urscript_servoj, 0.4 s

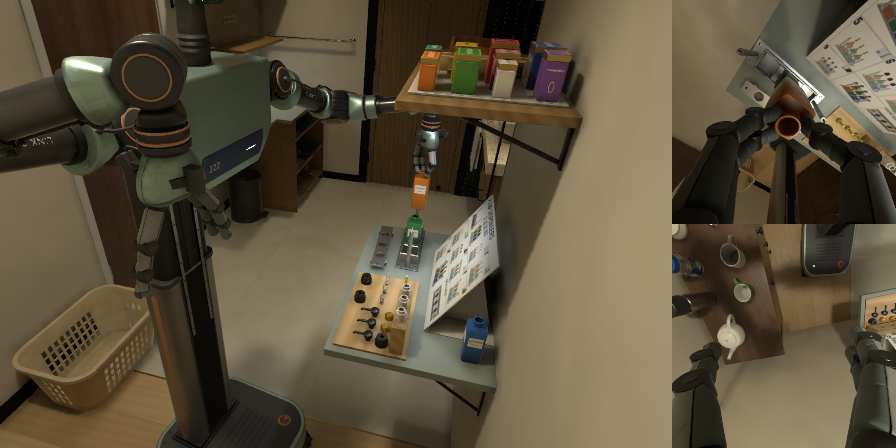R joints 27 99 126 -66 106 127, 331 -394 551, 0 0 -100, 0 100 0, 126, tips 0 -75 146, 12 74 147, -12 74 147. L joints 15 64 82 61 -102 128, 435 597 312, -3 2 -100, 71 -71 -3, 17, tips 0 23 144, 12 -10 146, -12 -11 145. Torso joints 897. Base. Camera 701 -751 882, -34 79 -51, 91 41 3
servoj([0.4651, 1.7358, 2.1990, -1.1606, 1.8501, 2.2183]) # right
rq_move(0) # right
set_thumb([0.000, -0.075, 0.146]) # right
set_index([0.012, 0.074, 0.147]) # right
set_middle([-0.012, 0.074, 0.147]) # right
servoj([0.2552, 1.1220, 1.4325, 1.0716, -1.7887, 2.2263]) # left
rq_move(222) # left
set_thumb([0.000, 0.023, 0.144]) # left
set_index([0.012, -0.010, 0.146]) # left
set_middle([-0.012, -0.011, 0.145]) # left
set_torso([0.897])
set_base([0.000, 0.000, 0.0000])

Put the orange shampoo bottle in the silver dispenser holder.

servoj([0.4648, 1.7345, 2.1982, -1.1622, 1.8517, 2.2181]) # right
servoj([0.2909, 1.0909, 1.1713, 0.9883, -1.6807, 2.0127]) # left
rq_move(253) # left
set_thumb([0.000, 0.004, 0.137]) # left
set_index([0.012, 0.010, 0.136]) # left
set_middle([-0.012, 0.000, 0.140]) # left
set_base([0.000, 0.000, -0.0002])
